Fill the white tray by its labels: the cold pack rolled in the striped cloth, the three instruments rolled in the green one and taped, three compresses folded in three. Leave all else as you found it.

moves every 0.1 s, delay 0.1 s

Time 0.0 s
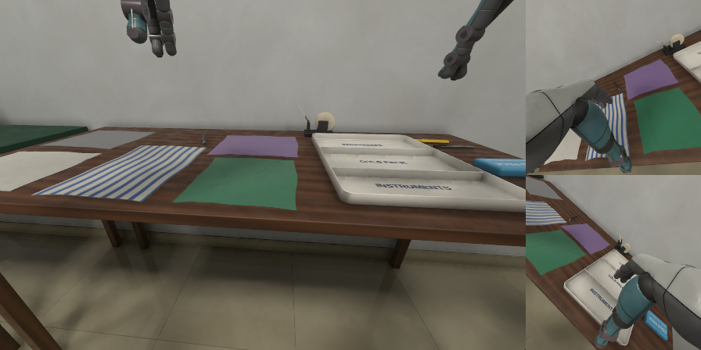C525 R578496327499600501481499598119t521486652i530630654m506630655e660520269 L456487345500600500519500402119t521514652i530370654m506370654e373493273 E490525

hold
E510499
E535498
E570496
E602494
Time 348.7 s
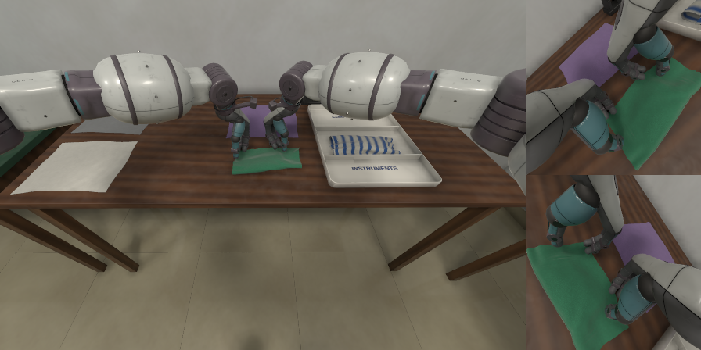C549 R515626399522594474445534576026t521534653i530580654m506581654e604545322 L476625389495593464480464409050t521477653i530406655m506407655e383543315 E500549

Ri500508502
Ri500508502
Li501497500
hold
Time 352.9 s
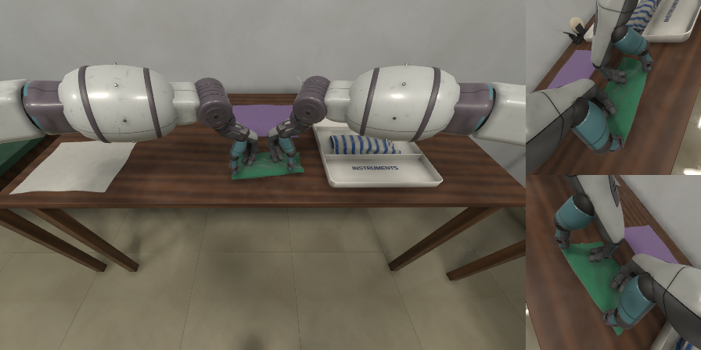C549 R516623374514597480447524581050t521523653i530593654m506593654e623544310 L481623368487597480448476418050t521477653i530407655m506407655e372542307 E500549

R500500493 L500500495
R500500495 L500499496
Li500500501
R500500499
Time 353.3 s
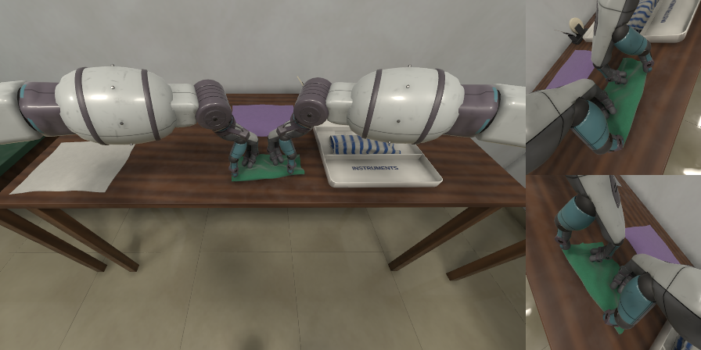C549 R516623371514597480447524581050t521523653i530593654m506593654e624544310 L481623366487597480448476418050t521477653i530407654m506407655e371542307 E500549

hold
Ri500499500
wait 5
Li500500499
hold
hold
hold
R500502501i499500501 L500502501i500500501
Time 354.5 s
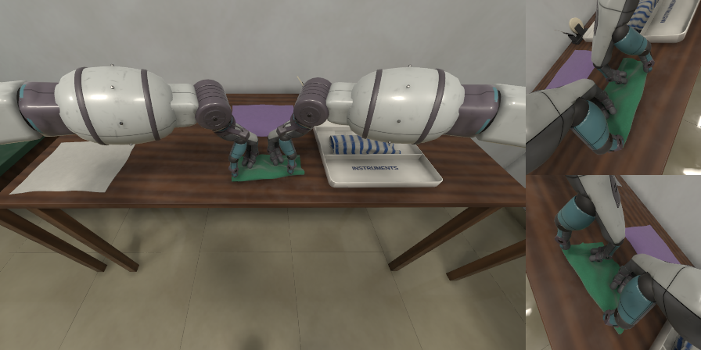C549 R516623371514597480447524581050t521523653i530593654m506593654e624544310 L481623365487597480448476418050t521477653i530407654m506407655e371542307 E500549

R500503501e499497501 L500503501
R500504501 L500504501
R500504501 L499505501
R500505501 L499506501i500498500
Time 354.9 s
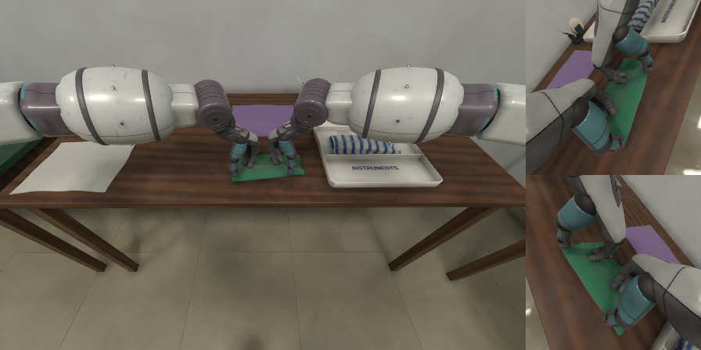C549 R516624371513597480447524581050t521523653i529593655m506593654e624544310 L481623366487597480448476418049t521477653i530409654m506407655e371542307 E500549

R500503502i501500499 L500504502
R500502501
Ri501502499
hold
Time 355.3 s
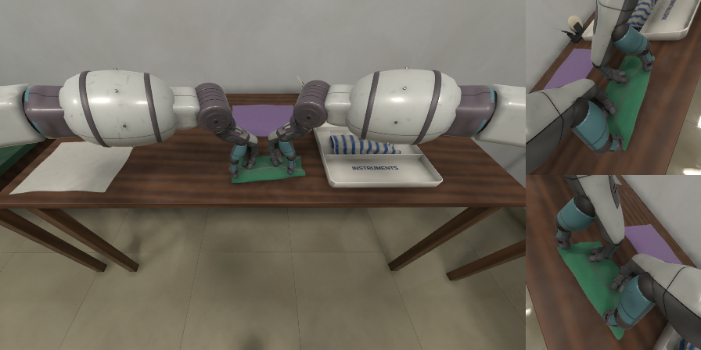C549 R516625372514597480447524581049t521523653i530592654m506593654e623544310 L481625366487597480448476418050t521477653i530407654m506407655e371543307 E500549

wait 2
Ri500502501
R500499500 L500498500
R500496501 L500495501
R500493502 L500492502
R500490502 L500490502
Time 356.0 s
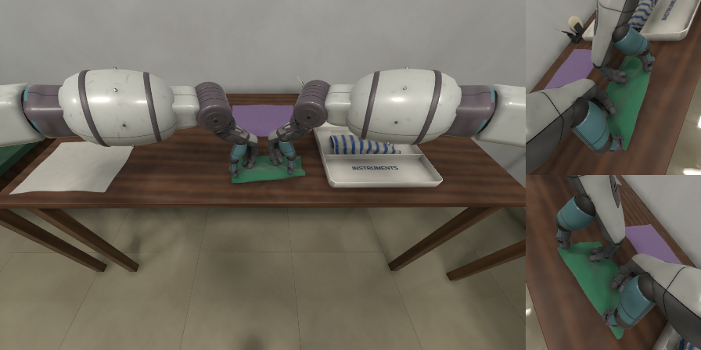C549 R516625372514597480447524581050t521523653i530594655m506593654e623544310 L481624366487597480448476418050t521477653i530407654m506407655e371543307 E500549

R502489500i500499500 L498489501
R506490498 L494490498e495492496
R510492496 L490493496
R515493493 L487494494
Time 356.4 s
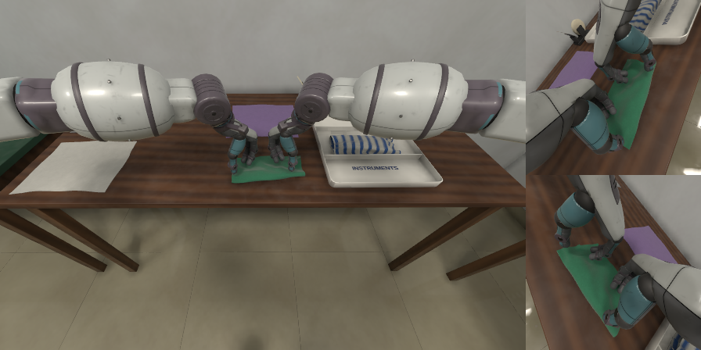C549 R517621372514597480447524581050t521523653i530594655m506593654e624543309 L480620367487597480448476418050t521477653i530407654m506407655e370541306 E500549

R517496491 L485497492
R516498490 L485498491
R515501489 L487501489
R514503488 L487503488
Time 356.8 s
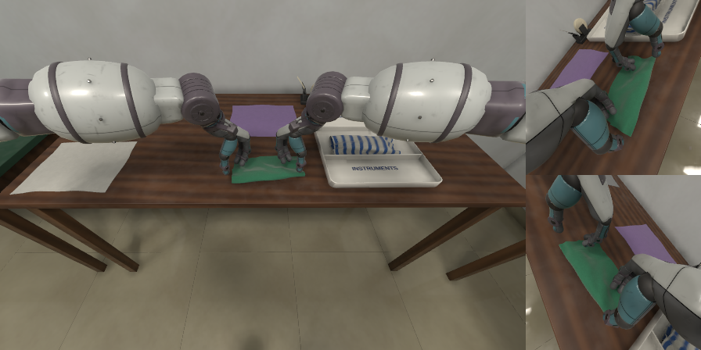C549 R523619369513597480447524581050t521523653i530593655m506593654e630542305 L474619364487597480448476418050t521477653i530407654m506407655e365540302 E500549

R512504489 L489505488
R508505491e509499492 L492507490
R505508494e505500495 L495509494e495501496
R503511497e502503498 L497512497e498502498
